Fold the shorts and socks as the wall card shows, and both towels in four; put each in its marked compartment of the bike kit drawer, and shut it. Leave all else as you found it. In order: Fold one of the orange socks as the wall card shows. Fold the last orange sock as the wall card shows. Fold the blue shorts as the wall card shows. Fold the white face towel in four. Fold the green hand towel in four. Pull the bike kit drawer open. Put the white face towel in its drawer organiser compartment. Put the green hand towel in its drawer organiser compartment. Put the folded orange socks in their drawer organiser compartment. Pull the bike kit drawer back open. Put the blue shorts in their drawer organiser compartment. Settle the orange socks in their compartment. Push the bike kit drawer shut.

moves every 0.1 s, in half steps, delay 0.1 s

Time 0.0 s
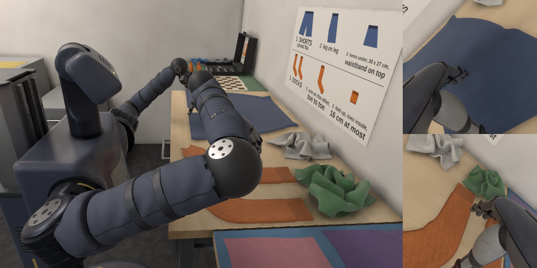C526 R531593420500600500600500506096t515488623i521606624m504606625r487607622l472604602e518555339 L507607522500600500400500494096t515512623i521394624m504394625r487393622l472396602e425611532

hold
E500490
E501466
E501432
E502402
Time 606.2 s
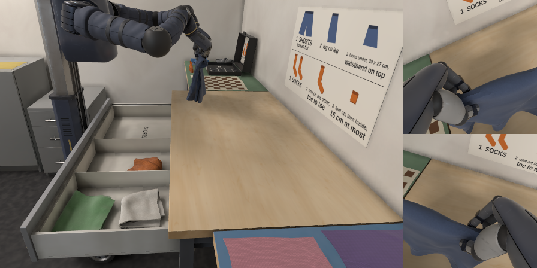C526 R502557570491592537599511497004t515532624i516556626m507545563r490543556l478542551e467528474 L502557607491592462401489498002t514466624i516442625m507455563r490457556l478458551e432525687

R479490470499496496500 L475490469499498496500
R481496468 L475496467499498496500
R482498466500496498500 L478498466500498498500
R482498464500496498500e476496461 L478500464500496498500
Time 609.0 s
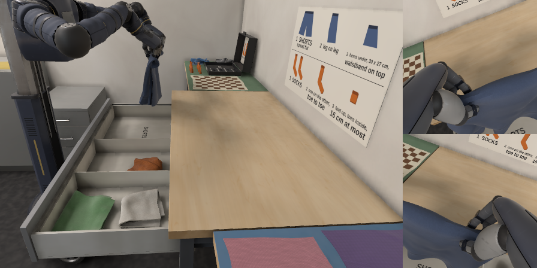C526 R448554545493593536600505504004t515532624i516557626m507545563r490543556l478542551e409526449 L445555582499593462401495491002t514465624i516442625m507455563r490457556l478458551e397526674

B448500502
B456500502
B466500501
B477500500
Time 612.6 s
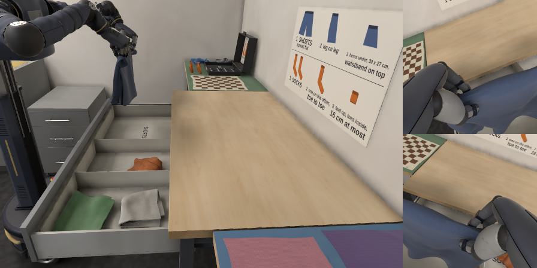C526 R418554543493593536600505505004t515532624i516557626m507545563r490543556l478542551e380526447 L415555580499593462401495491002t514465624i516442625m507455563r490457556l478458551e367526672

hold
hold
hold
hold
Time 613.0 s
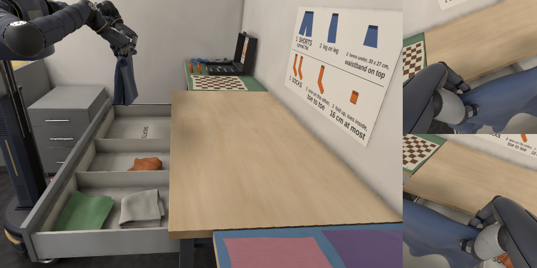C526 R418554543493593536600505505004t515532624i516557626m507545563r490543556l478542551e380526447 L415555580499593462401495491002t514465624i516442625m507455563r490457556l478458551e367526672

hold
hold
hold
R493504497 L492506499
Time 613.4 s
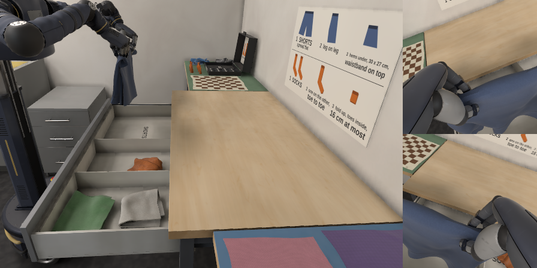C526 R418554543493593536600505505004t515532624i516557626m507545563r490543556l478542551e380526447 L415555580499593462401495491002t514465624i516442625m507455563r490457556l478458551e367526672

R487512495 L487512495
R479520492 L479518492
R474524489 L473524491
R474528489 L473528491
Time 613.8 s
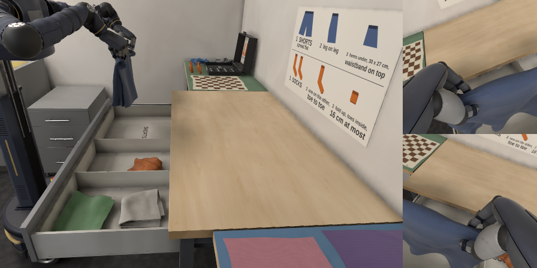C526 R416557542493593536600505505004t515532624i516557626m507545563r490543556l478542551e378527445 L413557579499593462401495491002t514465624i516442625m507455563r490457556l478458551e367527672

R476530489 L473528491
R475530491502498500500 L475530491
R477530492 L477532492
R479532492 L479530492
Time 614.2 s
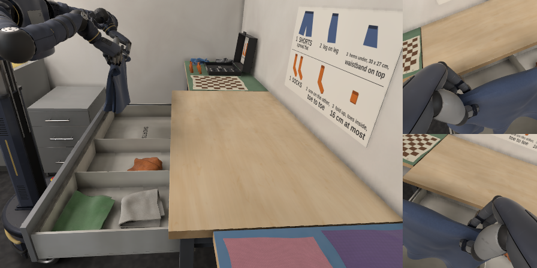C526 R410564540493593537600505505004t515532624i516557626m507545563r490543556l478542551e374530442 L407564577499593462401495490002t514465624i516442625m507455563r490457556l478458551e366531672

R479534492 L481532492
R481534492 L481534494
R483534493 L481534494e496514497
R483534495 L483534493
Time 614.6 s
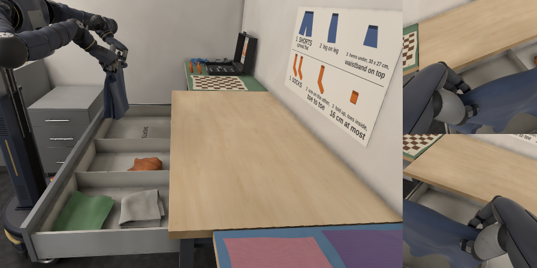C526 R406571538493593537600505506004t515532624i516557626m507545563r490543556l478542551e370533439 L403571575499593462401495490002t514465624i516442625m507455563r490457556l478458551e365536671

R483536493 L485536493
R485536493 L485538495
R487538495 L486538497
R490538498e492510499 L490538498
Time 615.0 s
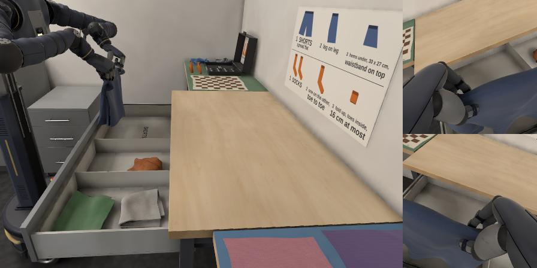C526 R402579537493593537600505506004t515532624i516557626m507545563r490543556l478542551e367537438 L400579574499593462401495491002t514465624i516442625m507455563r490457556l478458551e364540670

R492538499 L492538499500498500500
R494538499 L492540499500498502500
R494540499500500502500 L494540501500500502500
R496538499 L498538502502500502500
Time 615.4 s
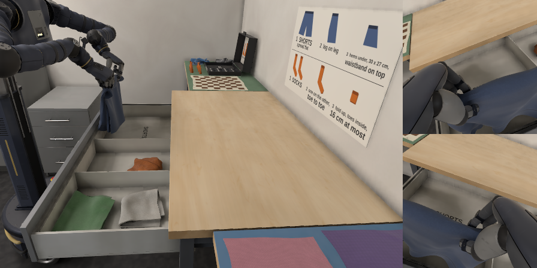C526 R401588537493593537600505506004t515532624i516557626m507545563r490543556l478542551e365540437 L398588574499592462401494490002t514465624i516442625m507455563r490457556l478458551e362546670

R502536500499500504500 L502534502501500504500e496508499
R514530501501500506500 L514530503499500506500
R526526503500500508500 L528526503499500508500
R534522504498500510500 L534524504498500510500
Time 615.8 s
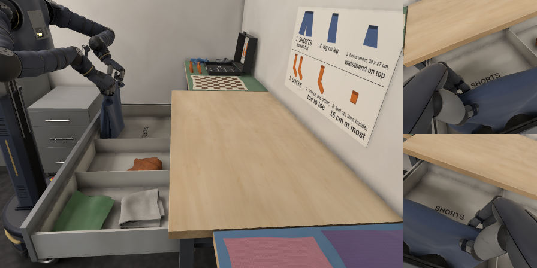C526 R402597537489592537599510506004t515532624i516556626m507545563r490543556l478542551e365543439 L399597574495592462401490490002t514465624i516442625m507455563r490457556l478458551e361548669

R538520503498500510500 L536522505498500510500
R538520503500500508500 L536520505499500508500
R536520503500500508500 L536518505499500508500e514490492
R536518505499500508500 L536518505500500508500
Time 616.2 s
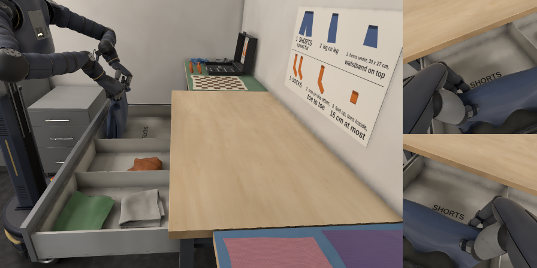C526 R410602538482591537598517506004t515532624i516556626m507545563r490543556l478542551e369544442 L407602575488591461402483490002t514465624i516442625m507455563r490457556l478458551e363547668

R536518503499502508500e523496519 L536518505500500508500
R536518505500500508500 L536520505499500508500
R534520504500500508500 L536518505499500508500
R532522504499500506500 L534520504499500506500
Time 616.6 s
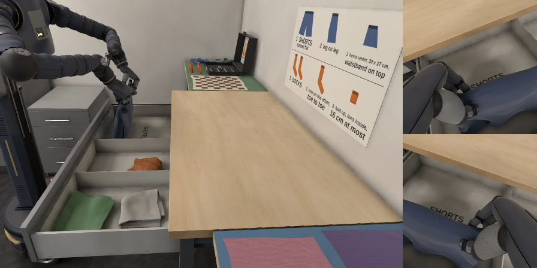C526 R417605539477590536597522506004t515532624i516556626m507545563r490543556l478542551e372544445 L414605575483590461403477490002t514465624i516442625m507455563r490457556l478458551e365547666

R532522502499500506500 L532522504499500504500
R532522502499500506500 L530524504499500504500
R530524504499500504500 L529524506499500506500
R528524503499500504500 L528524505
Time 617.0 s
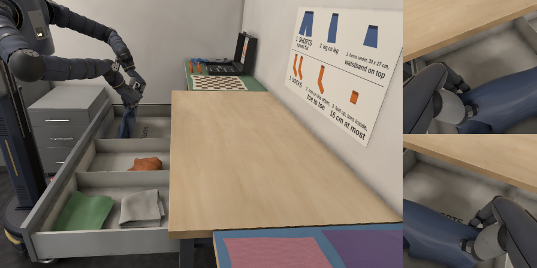C526 R424610539472589536596527506004t515532624i516556626m507545563r490543556l478542551e376545450 L421610576479589460404473491002t514465624i516442625m507455563r490457556l478458551e367548663

R524522502499500504500 L524520502501498504500
R518516501 L518516501
R512510500500500502500 L512510502500500502500
R506504499 L506506503
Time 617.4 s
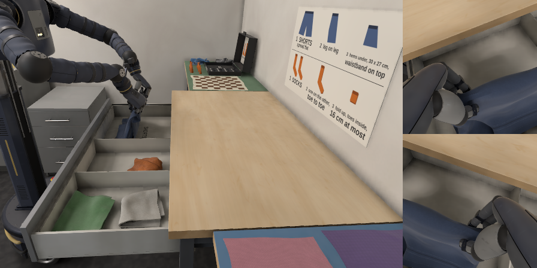C526 R429615540470589536595530506004t515532624i516556626m507545563r490543556l478542551e378547454 L426615577476589460405470490002t513465624i516442625m507455563r490457556l478458551e369549660

hold
hold
hold
hold
hold
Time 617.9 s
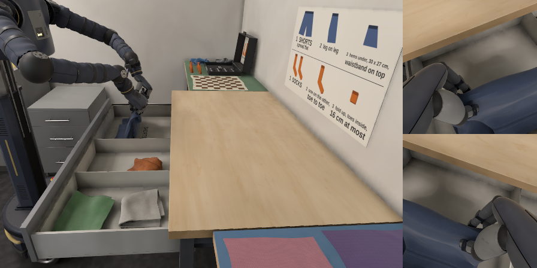C526 R430616540470588536595530505004t515532624i516556626m507545563r490543556l478542551e379548454 L427616577476588460405469490002t514465624i516442625m507455563r490457556l478458551e369549659

R498500498
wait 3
R506504499 L506504501
R512510500 L512510502
R518516501 L518516501
R522520502 L522520502500500498500
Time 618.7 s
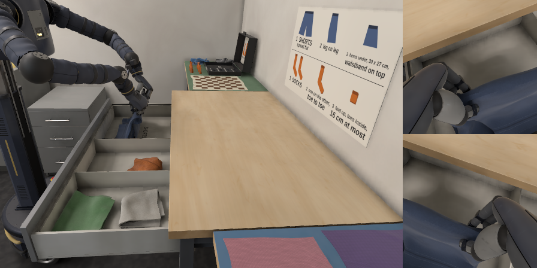C526 R431617540470588536595530505004t515532624i516556626m507545563r490543556l478542551e379548455 L428617577476588460405469490002t514465624i516443625m507455563r490457556l478458551e370550658

R526522503500500498500 L524522502
R524524502 L524522504e509502485
R524524502 L524522504
R524524502500502498500 L526522503500500498500
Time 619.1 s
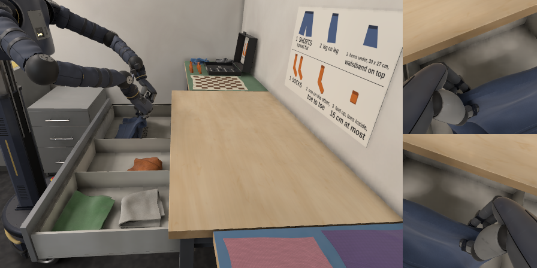C526 R436622540470588536595530506004t515532624i516556626m507545563r490543556l478542551e381550459 L433622578476588460405470490002t514465624i516443625m507455563r490457556l478458551e371551655

R524524502501502496500 L524524502501500496500
R522524502501500496500 L522524502501500494500
R522522502499500494500 L522524504501500494500
R522522502499500494500e507506518 L522524504501500494500
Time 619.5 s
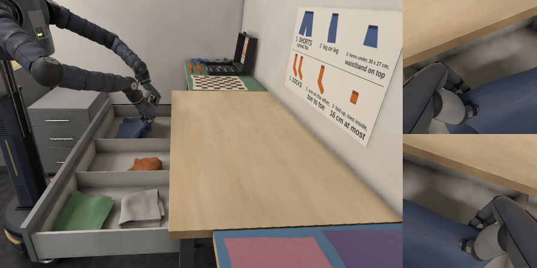C526 R442628541472589536596528505004t515532624i516556626m507545563r490543556l478542551e382553463 L439627578478589460404472490002t514465624i516443625m507455563r490457556l478458551e373553651

R520522502501500494500e505506515 L520522504501500494500
R518520501501500494500e503508515 L518520503501500494500
R512516500499500496500 L514516501
R508510500499500496500 L510510502501498496500
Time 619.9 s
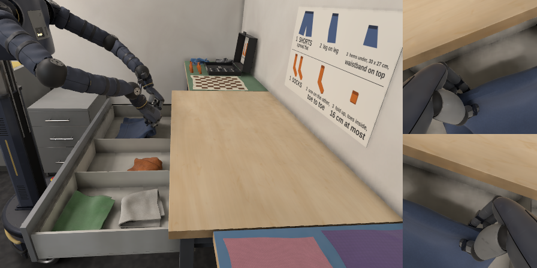C526 R446633542476590537597524505004t515532624i516556626m507545563r490543556l478542551e383555467 L443633579481590461403476491002t514465624i516442625m507455563r490457556l478458551e373556648

R504506499
hold
L500500500
hold
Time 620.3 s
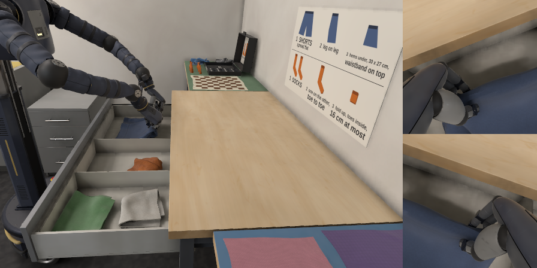C526 R448634542477591536597522505004t516532624i516556626m507545563r490543556l478542551e383556468 L445634579483591461403478490002t514465624i516442625m507455563r490457556l478458551e373556646

hold
Rt501518494i503482493 Lt503482494i503517494
Rt500508497i501494497m500500502r500498502l501499502 Lt502494497i501505497m500501503r500502502l500500501
Rt499491500i499513500m500499504r500499504l501499503 Lt501511500i499488500m500501504r500501504l501502505
Rt499482500i499519500m500499510r500498509l501498507 Lt501520500i499479500m500500507r500502509l501503506
Rt500481500i499523499l501498506 Lt500521500i499478500m500501505l501502506
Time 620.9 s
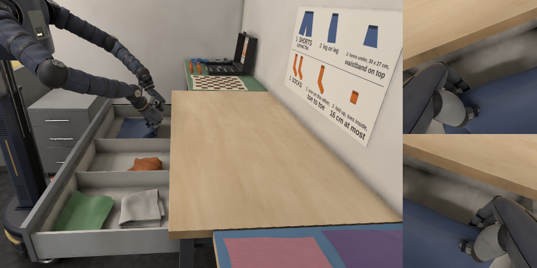C526 R448634541477591536597522505010t515528624i516563625m507544566r490542559l479541553e383556468 L445634579483591461403478490010t515471624i516436625m507456566r490458559l479460554e373557646

Rt500487500i499515499r500499505 Lt500514500i500486500m500500503
R500500502t501496500i500506500m500500503r500500502l500500502 Lt500505500i500496500m500500505r500500502
Ll500500501
Rt500501500r500500501 Lt500499500l500500501
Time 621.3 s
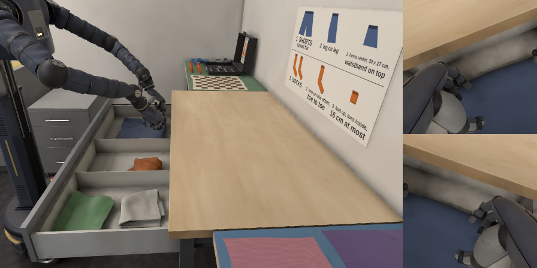C526 R448634541477591536597522505035t515513624i515581625m507544574r490541565l479539559e383556468 L445634579483591461403478490035t515488624i515419625m507456572r490459565l479461559e373556646

hold
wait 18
R496486499500500498500 L496486499498500498500
R492470499501500496500 L490470500499500496500
R486454497501500494500 L482454501501502494500
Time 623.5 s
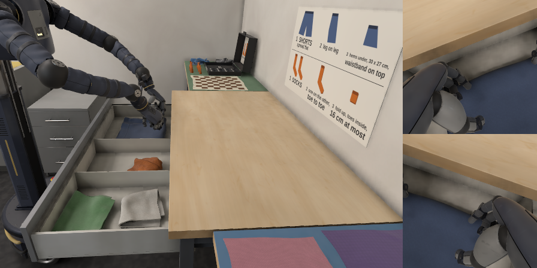C526 R447633542478591536597522505034t515513624i515580626m507543574r490540566l479539559e383555467 L445633579484590461403478490034t515487624i515420625m507456574r490459566l479461559e373556647

R481444494501500494500 L477444502501502494500
R477442492501498492500 L475442503501500492500e491476539
R477446492500498492500 L473448503501500492500
R475452491500498492500 L469454502501504492500
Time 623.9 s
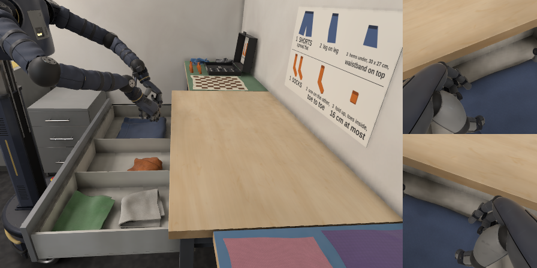C526 R444622540483591537598516506034t515513624i515580626m507543574r490540566l479539559e380552459 L440622579489592461402484490034t515487624i515420625m507456574r490459566l479461559e371552655

R474456489500496492500 L469458502501508492500
R470460484500492492500e484476465 L468460506501508494500
R469462482500492492500 L468460510501510494500
R468464478500492490500 L465462516501510494500
